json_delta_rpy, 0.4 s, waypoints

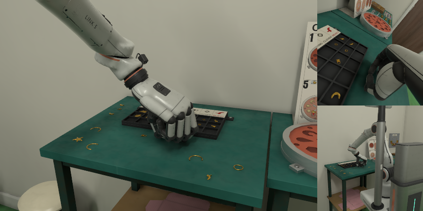R 592 1 847, 12 1 -99, 15 -99 1, 0, tips 24 55 154, 26 77 157, 9 62 98, -14 57 88, -30 56 79. Base. Camera 16 -345 1198, 78 53 -34, 56 -83 -2

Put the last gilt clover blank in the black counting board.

{"arm": {"position": {"x": -0.2, "y": 0.2, "z": 2.2}, "rotation": {"roll": 0.0, "pitch": 0.1, "yaw": 0.0}, "thumb": {"thumb_x": 0.2, "thumb_y": 2.4, "thumb_z": -1.4}, "index": {"index_x": 0.4, "index_y": -2.7, "index_z": -1.3}, "middle": {"middle_x": 0.1, "middle_y": 1.0, "middle_z": -5.4}, "ring": {"ring_x": 0.2, "ring_y": 2.5, "ring_z": -4.4}, "little": {"little_x": 0.0, "little_y": 1.5, "little_z": -3.9}}}
